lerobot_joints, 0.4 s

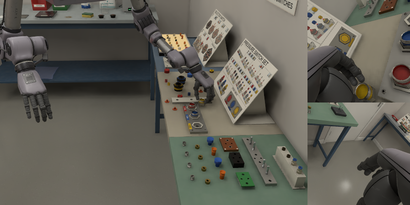R joints -22 12 135 6 -76 8, 350 -300 213, 0 0 -100, 100 0 0, 96, tips 15 -12 123, 26 105 124, 5 106 125, -16 106 122, -40 102 103. L joints -20 25 93 7 -38 30, 360 453 38, 0 0 -100, -95 -31 0, 34, tips 15 -21 125, 22 -69 126, 5 -71 125, -11 -40 66, -27 -37 59. Torso joints 694. Base. Camera 1361 -521 781, -72 49 -49, 56 83 1
{"right_j1.pos": -21.6, "right_j2.pos": 11.8, "right_j3.pos": 135.0, "right_j4.pos": 6.4, "right_j5.pos": -76.0, "right_j6.pos": 8.5, "right_grip.pos": 100, "right_thumb_x.pos": 15.0, "right_thumb_y.pos": -12.1, "right_thumb_z.pos": 123.0, "right_index_x.pos": 25.9, "right_index_y.pos": 105.5, "right_index_z.pos": 124.4, "right_middle_x.pos": 5.0, "right_middle_y.pos": 106.4, "right_middle_z.pos": 125.3, "right_ring_x.pos": -16.1, "right_ring_y.pos": 106.3, "right_ring_z.pos": 121.7, "right_little_x.pos": -39.7, "right_little_y.pos": 102.1, "right_little_z.pos": 103.2, "left_j1.pos": -20.0, "left_j2.pos": 25.4, "left_j3.pos": 92.8, "left_j4.pos": 6.8, "left_j5.pos": -38.4, "left_j6.pos": 30.1, "left_grip.pos": 36, "left_thumb_x.pos": 15.4, "left_thumb_y.pos": -20.8, "left_thumb_z.pos": 124.5, "left_index_x.pos": 22.4, "left_index_y.pos": -69.0, "left_index_z.pos": 125.9, "left_middle_x.pos": 5.0, "left_middle_y.pos": -71.5, "left_middle_z.pos": 125.4, "left_ring_x.pos": -11.3, "left_ring_y.pos": -40.2, "left_ring_z.pos": 66.1, "left_little_x.pos": -27.0, "left_little_y.pos": -37.5, "left_little_z.pos": 59.2, "t1.pos": 693.7, "forward.pos": 0.0, "left.pos": 0.0, "turn_left.pos": 0.0}

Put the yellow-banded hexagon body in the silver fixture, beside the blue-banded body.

{"right_j1.pos": -21.6, "right_j2.pos": 11.9, "right_j3.pos": 135.0, "right_j4.pos": 6.4, "right_j5.pos": -76.0, "right_j6.pos": 8.6, "right_grip.pos": 100, "right_thumb_x.pos": 15.0, "right_thumb_y.pos": -12.0, "right_thumb_z.pos": 123.1, "right_index_x.pos": 25.9, "right_index_y.pos": 105.4, "right_index_z.pos": 124.4, "right_middle_x.pos": 5.0, "right_middle_y.pos": 106.3, "right_middle_z.pos": 125.3, "right_ring_x.pos": -16.1, "right_ring_y.pos": 106.2, "right_ring_z.pos": 121.8, "right_little_x.pos": -39.7, "right_little_y.pos": 102.0, "right_little_z.pos": 103.2, "left_j1.pos": -19.9, "left_j2.pos": 25.0, "left_j3.pos": 92.2, "left_j4.pos": 6.5, "left_j5.pos": -37.9, "left_j6.pos": 30.0, "left_grip.pos": 23, "left_thumb_x.pos": 14.9, "left_thumb_y.pos": -25.3, "left_thumb_z.pos": 124.6, "left_index_x.pos": 22.2, "left_index_y.pos": -64.4, "left_index_z.pos": 125.0, "left_middle_x.pos": 5.0, "left_middle_y.pos": -63.5, "left_middle_z.pos": 125.4, "left_ring_x.pos": -11.4, "left_ring_y.pos": -40.3, "left_ring_z.pos": 65.6, "left_little_x.pos": -27.5, "left_little_y.pos": -38.2, "left_little_z.pos": 59.0, "t1.pos": 693.7, "forward.pos": 0.1, "left.pos": -0.1, "turn_left.pos": 0.0}
